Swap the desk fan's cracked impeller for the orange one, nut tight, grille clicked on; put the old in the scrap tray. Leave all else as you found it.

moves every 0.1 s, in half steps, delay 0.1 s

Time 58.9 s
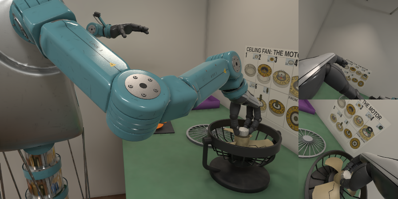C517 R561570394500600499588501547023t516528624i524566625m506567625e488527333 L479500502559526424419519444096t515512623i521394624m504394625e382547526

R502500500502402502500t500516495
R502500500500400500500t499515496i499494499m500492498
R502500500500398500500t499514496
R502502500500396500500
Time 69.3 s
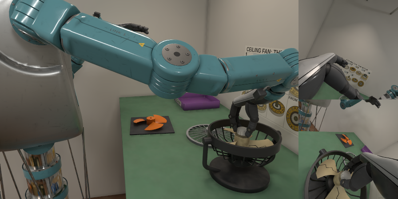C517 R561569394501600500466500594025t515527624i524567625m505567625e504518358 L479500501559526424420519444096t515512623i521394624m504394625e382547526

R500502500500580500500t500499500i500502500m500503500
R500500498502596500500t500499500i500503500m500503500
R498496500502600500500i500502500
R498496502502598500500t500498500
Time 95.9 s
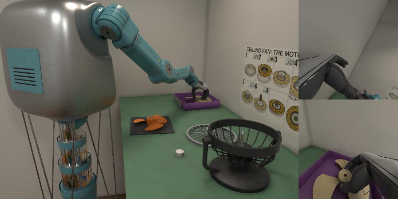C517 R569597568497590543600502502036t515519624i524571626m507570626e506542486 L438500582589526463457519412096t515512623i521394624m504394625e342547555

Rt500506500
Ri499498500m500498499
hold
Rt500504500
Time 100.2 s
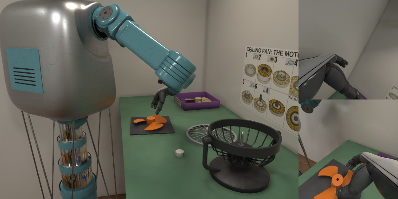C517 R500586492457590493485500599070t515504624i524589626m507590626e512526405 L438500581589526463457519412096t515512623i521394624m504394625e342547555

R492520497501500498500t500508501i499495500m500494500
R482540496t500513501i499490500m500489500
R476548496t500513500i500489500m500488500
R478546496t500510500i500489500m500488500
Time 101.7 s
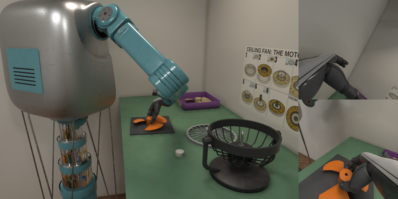C517 R494599491457590493485500599036t516521625i524571626m507572626e507533405 L438500582589526463457519412096t515512623i521394624m504394625e342547555

R500458500t500504499i500498499m500497499
R500444500
R498438499i500499500
R497440501t501507499i500498500
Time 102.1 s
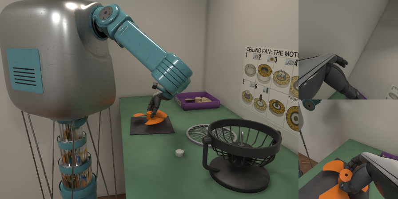C517 R494590491458590494485500599037t515520624i524571625m507572625e509528403 L438500582589526463457519412096t515512623i521394624m504394625e342547555

R500444500t501509499i500497500m500496499
R500456500
R500468500t500508499
R500482500t500506499
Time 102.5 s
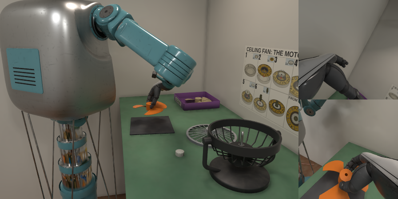C517 R494579491458590493485500599036t515521624i524571625m507572625e511523401 L438500582589526463457519412096t515512623i521394624m504394625e342547555

Rt500505499i499498499m499497499
Rt500504499
hold
Rt501507499i500498500
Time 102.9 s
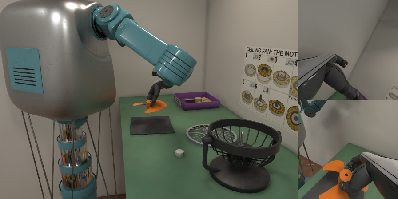C517 R494578491457590493485500599037t515520624i524571625m506572625e512522401 L438500581589526463457519412096t515512623i521394624m504394625e342547555

Rt501510499i500497500m500496499
Rt501511498i500496499m500495499 B499500499
B495497492
Rt500508499i500496500m500495499 B487492479
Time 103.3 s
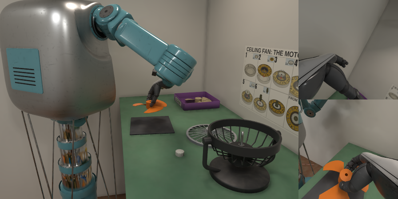C517 R494578491457590494485500599036t515521624i524571625m506572625e511522401 L439500581589526462457519412096t515512623i521394624m504394625e342547555

Rt500507499m500496499 B476487464
Rt500506499 B467483451
Rt500506499i499497499 B460479440
Rt500504499i499498499m500497499 B456477433
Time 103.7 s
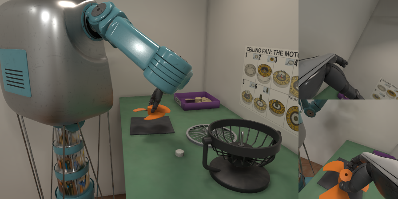C517 R496578467457590499497500600036t515521624i524571626m506572625e504522380 L452500563584526452447519418096t515512623i521394624m504394625e351547551

B453476429
B453477429
Rt500507499 B455478432
Rt500510499i500497500m500496500 B459479438
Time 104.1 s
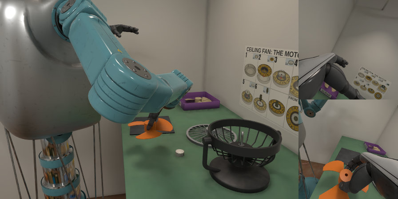C517 R492578424458590508518500598036t515520624i523571625m506571625e482522339 L469499528571526435430519431096t515512623i521394624m504394625e368547538

Rm500496499 B465482448
B474486460
Rt500506499 B483491474
Rt500504499i500498499m500497499 B493496488
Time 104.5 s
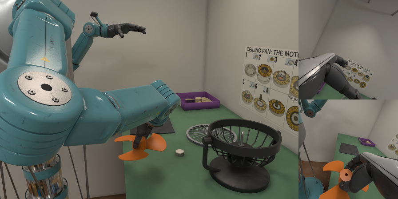C517 R484578396459590515533499595036t515521624i524571626m506572626e458522311 L476499502561526426421519442096t515512623i521394624m504394625e378547525

hold
hold
hold
Rt501508499i499497500m500496499
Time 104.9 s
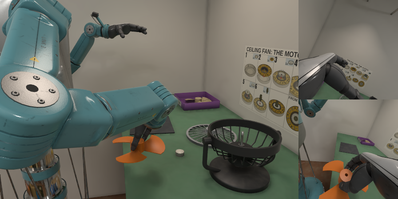C517 R483578395459590515533500594036t515520624i524571625m506572625e455522308 L477500501561526425420519442096t515512623i521394624m504394625e379547524

Rt501509499
hold
Rt500507499
Rt500506499m500497499
Rt500505499i500497499
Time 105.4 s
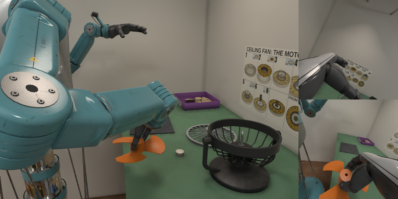C517 R483578395459590515533500594036t515521624i523571626m506572625e455522308 L477500501561526425420519442096t515512623i521394624m504394625e380547524

Rt500504499i500498499
R506494499500504500500
R516484499500516500500t500506500i500498500
R526474500500526500500t501509499i500497500m500496499
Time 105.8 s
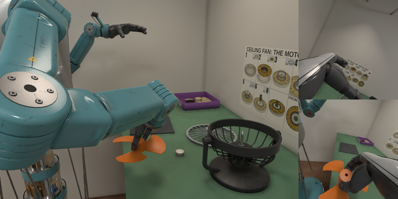C517 R484577395460590515536500593037t515520624i524571625m506572625e455522307 L477500501561526425420519442096t515512623i521394624m504394625e380547524

R534466499500532500500t501510498i500496499
R538462498500536500500t500508498i499496499
R540460498500536500500t500506499i499497499m500497499
R540460498500536500500
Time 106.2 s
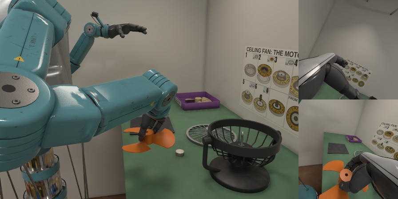C517 R491570395465590525557500582036t515520624i524571625m506572625e452522306 L477500501561526425420519443096t515512623i521394624m504394625e380547524

R538462500500538500500t501507499i500497500m500496499
R538462500500538500500t501508499
R540464500500536500500t501509499i500496500
R542468499500536500500t500510498
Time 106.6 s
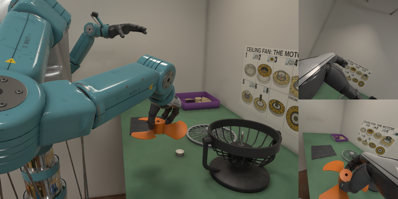C517 R500561395472590533577500564036t515520624i524571625m506572625e450523306 L477500501561526425420519443096t515512623i521394624m504394625e380547524

R544472499500538498500t500507499i499497499
R544478499500538498500t500505499m500497499
R547486501500536500500t500504499i499498499
R549492500500536500500i500498500
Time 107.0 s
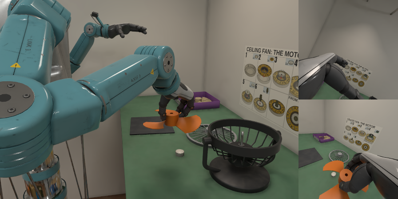C517 R510556395483590539591500541036t515520624i523571625m506572625e452525308 L477500501561526425420519442096t515512623i521394624m504394625e380547524

R553496500500536500500t501507499
R553498500500536500500t501510499i500496500m500496500e535504515
R553500502500538500500m500496499e539502516
R553500502500538500500t500508499
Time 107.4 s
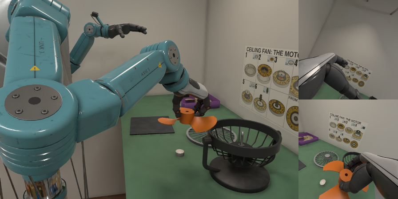C517 R521555395493590542599500516036t515521624i524571626m506572626e458526311 L477500501561526425420519442096t515512623i521394624m504394625e380547524

R553500502500536500500t500506499i499496499
R553500502500536498500t500504499i499498499m501497499
R555502501500538498500
R555502501500538500500m500498500
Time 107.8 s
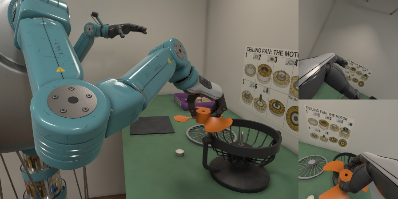C517 R533556395505590543599500488036t515520624i523571625m507571625e467528315 L477500501561526425420519442096t515512623i521394624m504394625e379547524

R555500501500536500500t501506500
R553500502498536500500t501508499i500497499m500497499
R553500502498536500500m500496499
R553500502500536498500
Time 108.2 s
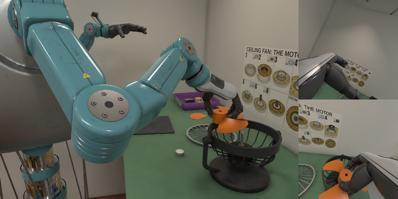C517 R545556395516591539593501462036t515520624i523571625m507572626e476532324 L477500501561526425420519442096t515512623i521394624m504394625e380547524

R553500502500536498500t500506499i500497500
R551504502500536500500
R545508503500532500500m500497499
R535516503500524498500
